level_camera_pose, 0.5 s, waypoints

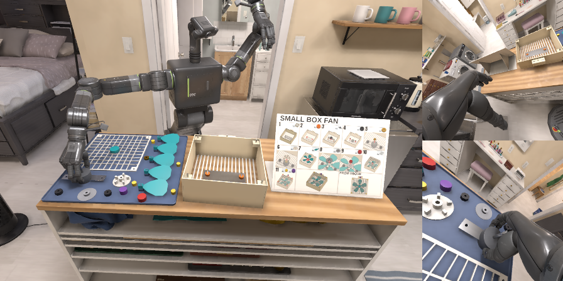R -486 609 670, 0 100 0, -1 0 -100, 49, tips 15 15 124, 24 78 125, 6 79 125, -10 40 60, -21 40 55. L 236 198 1167, 0 100 0, -40 0 92, 96, tips 15 12 123, 21 -106 124, 4 -106 125, -13 -107 122, -28 -104 102. Base. Camera 640, 2 55 84, 100 -3 0
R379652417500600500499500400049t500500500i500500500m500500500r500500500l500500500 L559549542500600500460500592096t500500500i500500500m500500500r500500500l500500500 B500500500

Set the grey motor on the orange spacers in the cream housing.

R382645417500600500498500400034t502523496i499489498m500489497r499502496l500502496
